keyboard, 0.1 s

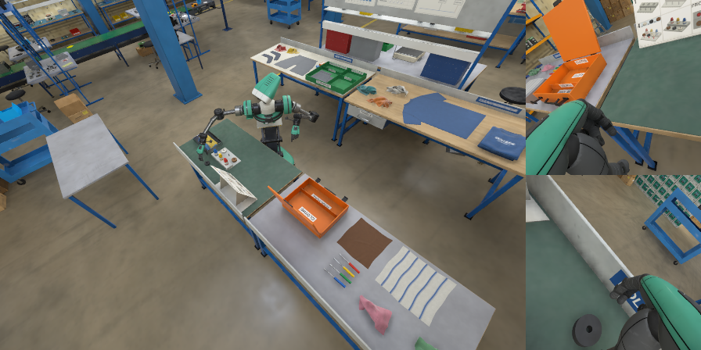R -778 1552 1541, 2 100 0, -48 0 -88, 75, tips 14 2 124, 23 91 126, 6 91 125, -10 40 66, -21 39 59. L 115 1473 1609, -19 98 -7, 14 9 99, 23, tips 15 -21 124, 15 -73 125, 6 -43 74, -10 -40 66, -21 -39 60. Base. Camera 1656, -9 78 62, 99 12 0

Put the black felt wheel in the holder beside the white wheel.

R> a1 f9 s1 L> x1
